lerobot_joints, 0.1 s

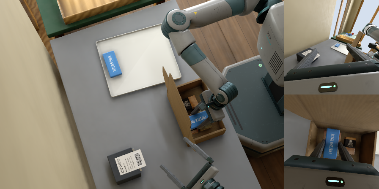R joints 103 -1 -95 110 -101 89 112, 510 124 58, 38 0 -93, -1 -100 0, 57. L joints 52 57 -30 96 -53 55 -27, 676 263 229, 39 -91 -14, -84 -41 36, 128. Torso joints 518. Base. Camera 856 575 1850, -8 -34 -94, -94 34 -4
{"right_j1.pos": 102.7, "right_j2.pos": -0.6, "right_j3.pos": -94.7, "right_j4.pos": 110.1, "right_j5.pos": -100.7, "right_j6.pos": 89.2, "right_j7.pos": 111.6, "right_grip.pos": 45, "left_j1.pos": 52.0, "left_j2.pos": 57.0, "left_j3.pos": -29.6, "left_j4.pos": 96.2, "left_j5.pos": -53.4, "left_j6.pos": 54.9, "left_j7.pos": -26.8, "left_grip.pos": 100, "t1.pos": 518.3, "forward.pos": 0.0, "left.pos": 0.0, "turn_left.pos": 0.0}

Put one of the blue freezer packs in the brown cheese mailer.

{"right_j1.pos": 101.8, "right_j2.pos": -0.7, "right_j3.pos": -95.6, "right_j4.pos": 110.1, "right_j5.pos": -101.7, "right_j6.pos": 88.8, "right_j7.pos": 111.9, "right_grip.pos": 53, "left_j1.pos": 52.0, "left_j2.pos": 57.0, "left_j3.pos": -29.6, "left_j4.pos": 96.2, "left_j5.pos": -53.4, "left_j6.pos": 54.9, "left_j7.pos": -26.8, "left_grip.pos": 100, "t1.pos": 518.4, "forward.pos": 0.0, "left.pos": 0.0, "turn_left.pos": 0.0}
